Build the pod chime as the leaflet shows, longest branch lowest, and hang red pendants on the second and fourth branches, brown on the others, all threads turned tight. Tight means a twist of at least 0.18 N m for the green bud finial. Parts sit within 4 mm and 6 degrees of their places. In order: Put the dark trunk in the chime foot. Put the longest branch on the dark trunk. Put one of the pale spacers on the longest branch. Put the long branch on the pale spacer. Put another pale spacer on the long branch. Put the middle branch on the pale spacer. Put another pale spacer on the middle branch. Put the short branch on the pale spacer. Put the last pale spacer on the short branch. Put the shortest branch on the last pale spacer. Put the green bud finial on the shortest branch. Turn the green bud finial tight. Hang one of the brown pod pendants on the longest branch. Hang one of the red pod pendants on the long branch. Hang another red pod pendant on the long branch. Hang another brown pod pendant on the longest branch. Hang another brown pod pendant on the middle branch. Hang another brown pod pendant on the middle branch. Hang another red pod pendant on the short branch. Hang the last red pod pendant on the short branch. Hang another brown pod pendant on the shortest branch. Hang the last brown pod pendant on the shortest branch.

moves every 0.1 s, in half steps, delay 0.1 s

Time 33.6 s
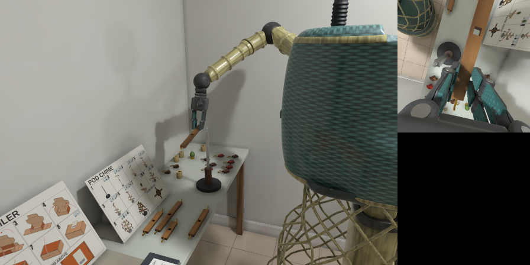C519 R498608608487599491407491534025e610501656

R539470525493504500500
R520486509496502500500
R508496502
hold
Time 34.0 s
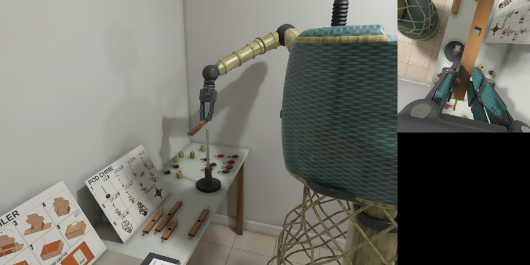C519 R506602613486598487407492536025e620503657

hold
R518502513499500497500
R538506526
R542506527
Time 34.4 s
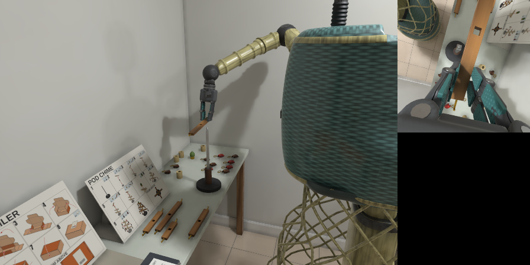C519 R508603615488598487407493537025e625505658

R532508521499500497500
R515516511
R502524501
R498528496
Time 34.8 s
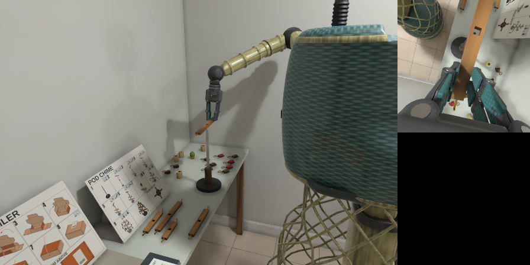C519 R514606619489598486407495536025e628508658

R499528497
R503530499
R501536498e495516504
R498554499
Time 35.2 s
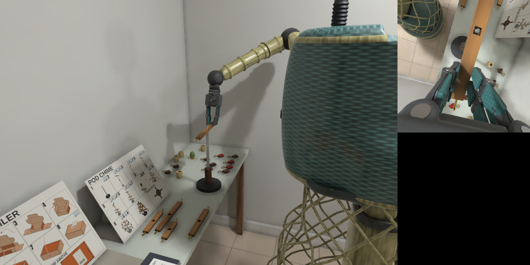C519 R514612619489598486407495536025e626510659

R498568499
R498576499
R500578500
R500578500
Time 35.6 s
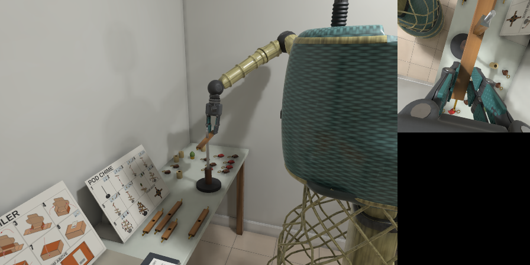C519 R514627619489598486407495536025e619514660

R499576497
R499576497
R498576499
R500578500
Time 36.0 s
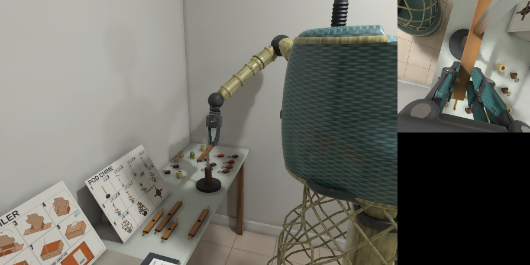C519 R514645619489598486407495536025e611519660

R501574498
R501564498
R500550500
R498536499e486522501
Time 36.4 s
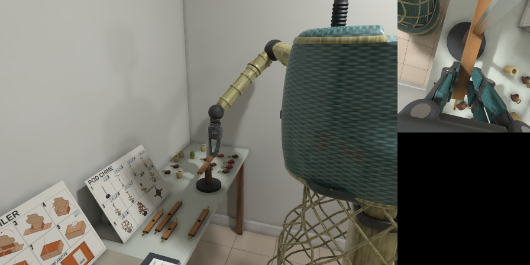C519 R514660619489598486407495536025e604524660

R499524497
hold
hold
hold
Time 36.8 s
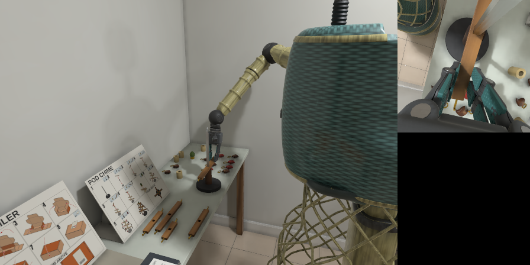C519 R514664619489598486407495536025e603527660

hold
hold
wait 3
R499498497499500502514
hold
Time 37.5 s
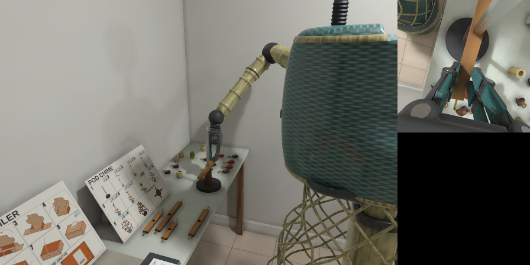C519 R514664619489598486407494536030e603527660

hold
hold
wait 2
R504476509
R507456520500502500500
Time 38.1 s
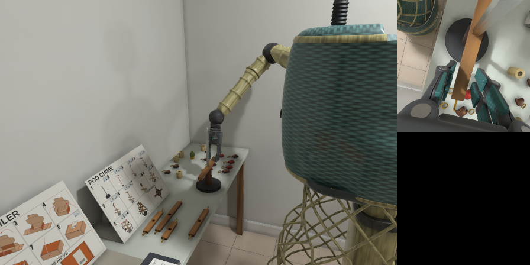C519 R514664619489598486407494536040e605526660

R499458522499504502500
R481474521494506506500
R449490524486514513500
R423502529478520518500
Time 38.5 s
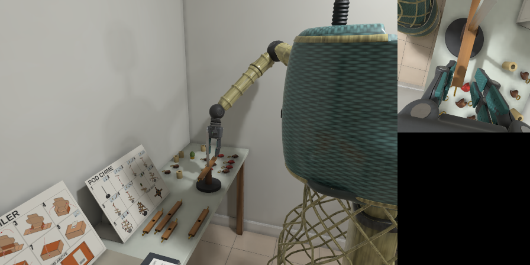C519 R512656624485597483409492540040e610526661

R411516530474522522500
R405524528470522524512
R415530523469518521500
R432534518471512518500
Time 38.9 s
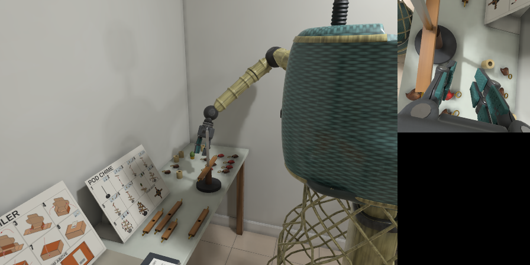C519 R492660630467589468417489555049e606539661

R442538513473508515500
R446540510473506515500e480584491
R446546510471502514500e467582485
R446552513470500513500e461590480
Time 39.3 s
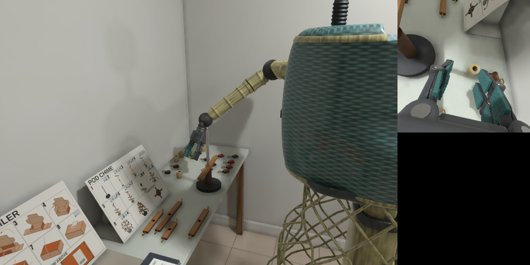C519 R480668633457577453421494561052e601556659

R450548510471498514500e461596475
R460540509477498512500e474594473
R474526506484500507500e487570479
R490514501
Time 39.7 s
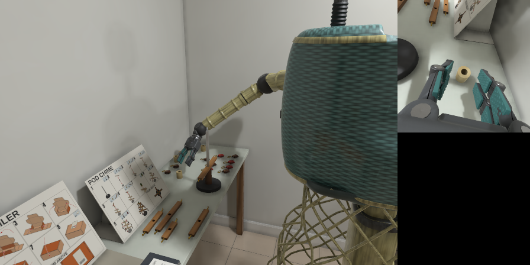C519 R470677636453563438420500560052e595574654

R497502498
hold
hold
hold
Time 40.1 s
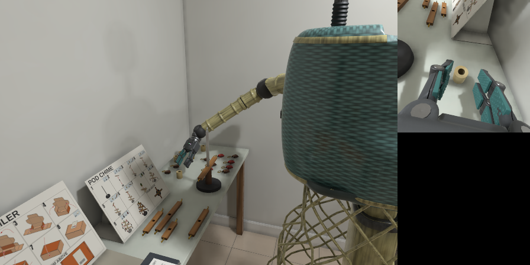C519 R470678636452562438421500561052e595575653

hold
R500502500
hold
hold
hold
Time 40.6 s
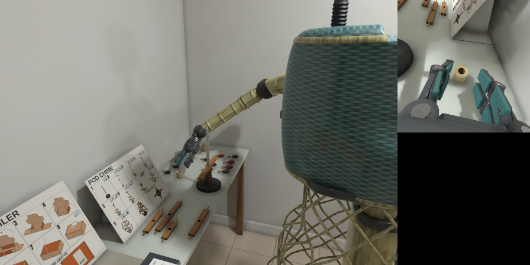C519 R470679636452562438421500561052e595575653

R491518483e496526491
R484538472e492552482
R481546466e492560477
R480540470499500502500e490552478
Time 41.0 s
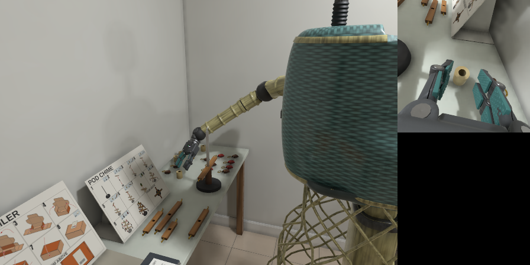C519 R467684632453562437420500561052e594584650

R483532474e489544480
R487522479e492530486
R492510486e495514493
hold
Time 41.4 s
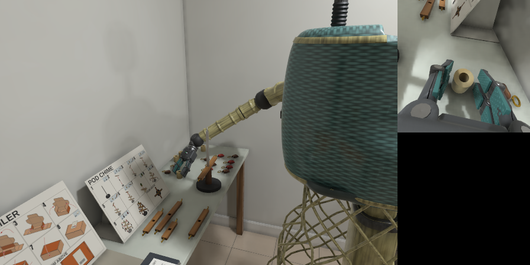C519 R464690627452561437420500560052e592590647

hold
R500500500500500500460
R498500499500500500460
R499500497500500500460
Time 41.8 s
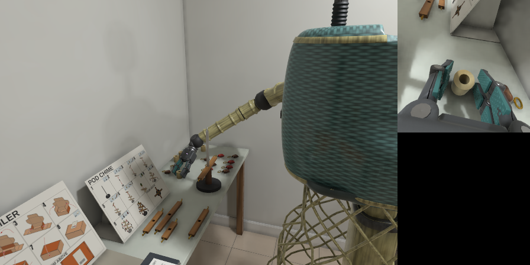C519 R464690627452561437420500560040e592590647

R499500497500500500490
R501500498500500500490
R500500500500500500490
hold
hold
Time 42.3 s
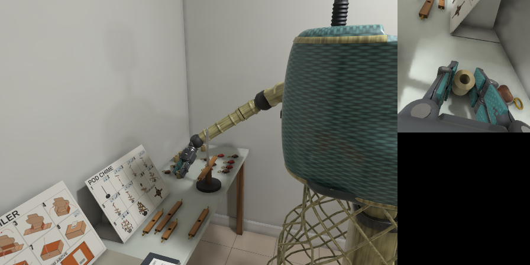C519 R464690627452561437420500560034e592591647

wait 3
R499472497
R500446496503500499500
R504432489507504500500
R508430474510508499500
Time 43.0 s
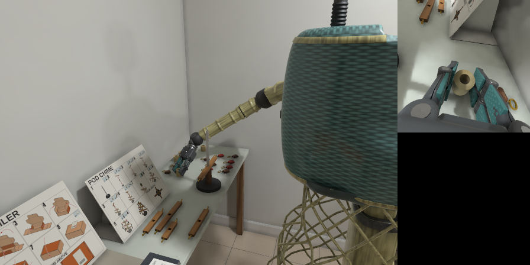C519 R464683626452562438421499561034e595584650

R511416465513512498500
R513404457517512498500e541418533
R515402453518512497500e540424527
R516406456515510497500
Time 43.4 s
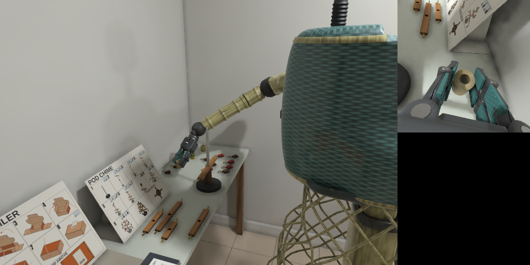C519 R466665619447569450427493567034e604567657

R516408461514508499500
R516404461513506498500
R521400459512506495500
R527394458510502494500
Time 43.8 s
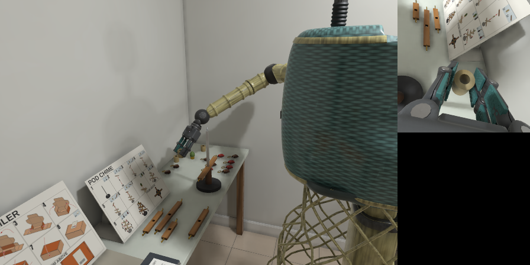C519 R470645610445574461431486571034e607548661

R535392460505496496500
R544394463499490495500
R554398467491484495500
R565404464483478497500
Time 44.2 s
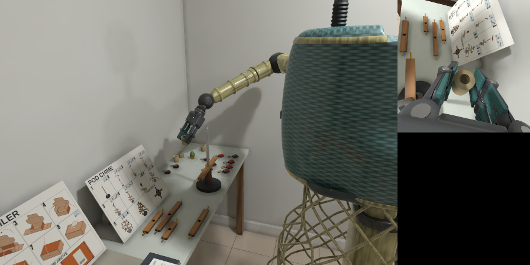C519 R478622602448576462428486568034e617538662

R575414462475476499500
R579426463471476502500
R573442466473480503500
R557460473477486503500
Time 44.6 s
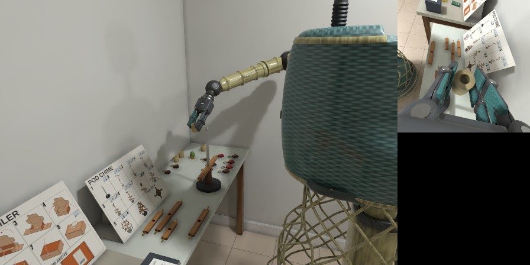C519 R494605594455568442419496558034e634539662

R537474480483490502500
R517488491
R504498498
hold
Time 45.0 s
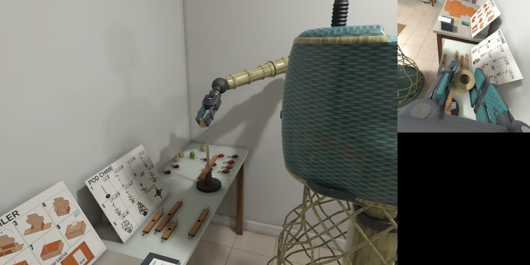C519 R501600591458562434416500554034e639540661

hold
R514504520
R528512539
R526522536499500502500
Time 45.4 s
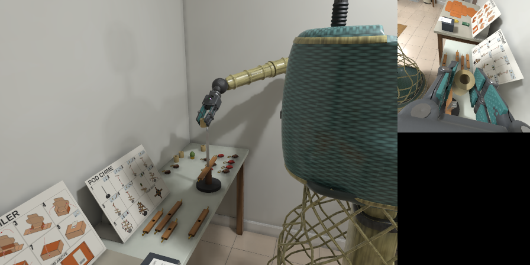C519 R503601594458562434416500554034e643540661

R514530520
R503534506
R498536499
R499542497
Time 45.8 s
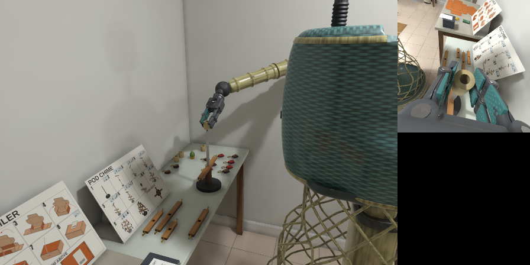C519 R506608598458561433415500553034e644542661

R501554498
R500578500e481526501
R498598499e478534501
R498608499
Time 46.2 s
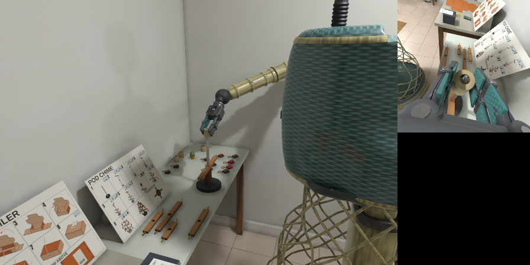C519 R506622598458561433415500553034e640547661

R500610500
R500610500
R500604500
R500586500
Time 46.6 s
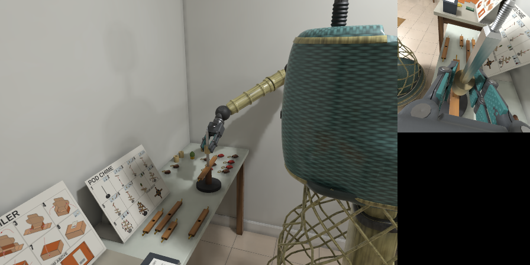C519 R506645598458561433415500553034e633555661

R500564500
R500542500
R500526500
R500514500
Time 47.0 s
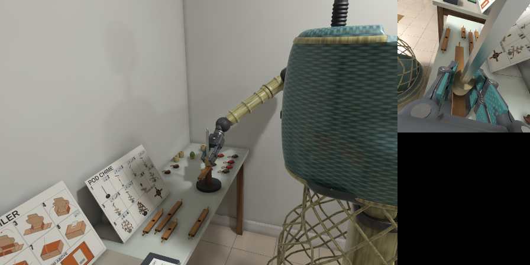C519 R506658598458561433415500553034e630560660

R500504500500500500518
hold
R498498499
hold
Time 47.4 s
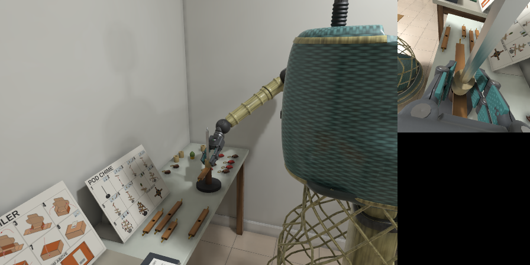C519 R506659598458561433415500553052e630560660

hold
hold
hold
R517492526
R534482552501502498500
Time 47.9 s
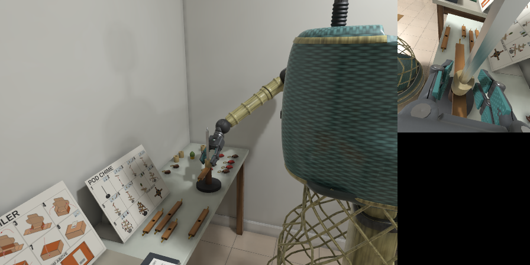C519 R506659598458561433415500553052e631560660

R546474561499504495500
R547466550496504491500
R544454523492512477500
R541442493488520461500
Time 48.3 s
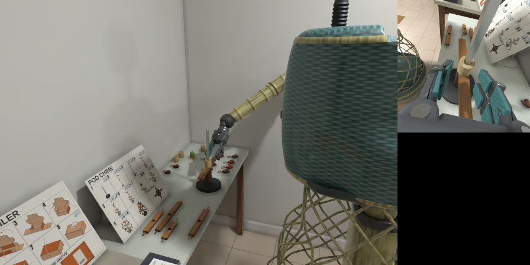C519 R516653610459562433417506556052e643554660

R532438468487526451500
R523442453487530446483
R514448444487534446500
R507456440489534447500
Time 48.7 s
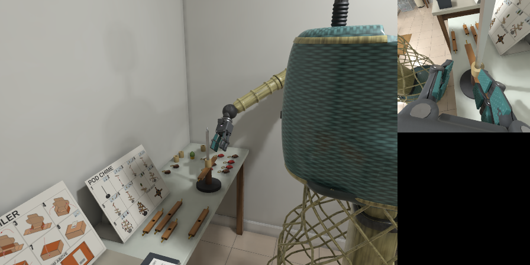C519 R522641603469569435439538569047e646547660

R500462436492534447500
R493468432493536448500
R486476432497540450500e443484506
R483480430499540449500e432488507
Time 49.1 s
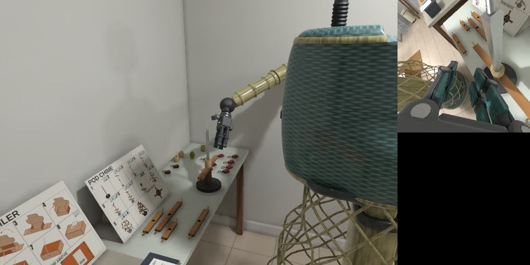C519 R522633590479575438478558578035e637542661

R477488429501542450500e415480507
R470494427504542454500e401478503
R461500427507544456500
R458508425509546457500
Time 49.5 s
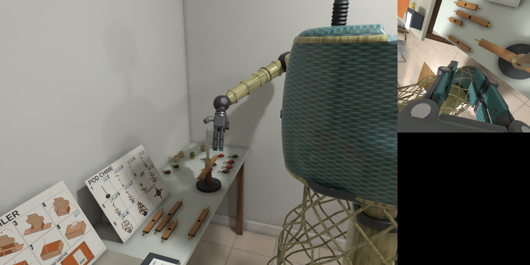C519 R516631575489582445523556579035e616538662

R451514425511548458500
R446520425514548460500
R439528426517550463500e346472459
R435536428518550464500e347488449
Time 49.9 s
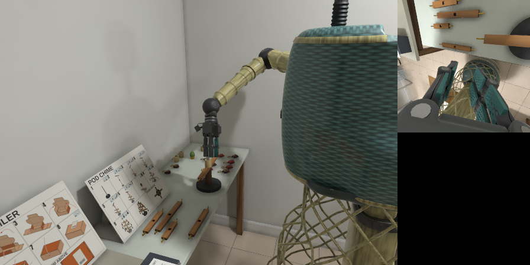C519 R505635559497589455564536568035e584531655

R431542428521550468500e349502438
R425546429523550472500e352504428
R421554433524550475500e350504411
R415558435526550478500e355500400
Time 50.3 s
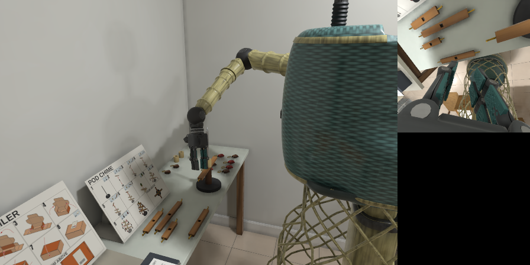C519 R490644544505595469590509542035e552532639

R414564437529550482500e364510391
R410566439530550485500
R410572444532548488500
R408572447533548491500
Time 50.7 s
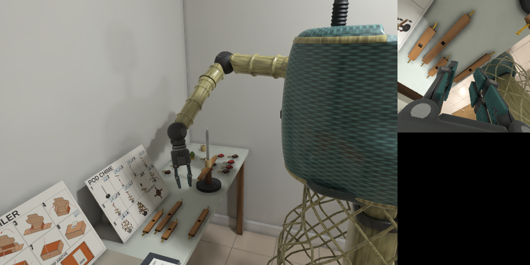C519 R471658531510599487599491507035e524536614

R411572451534546494500
R414568457534544497500
R431556467529536498500
R449540477521526500500
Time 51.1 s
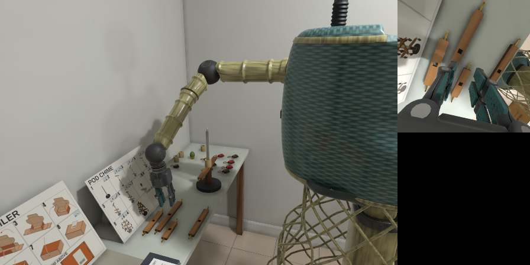C519 R452673520514599507595488472035e506545586

R471522490512514503500
hold
hold
hold
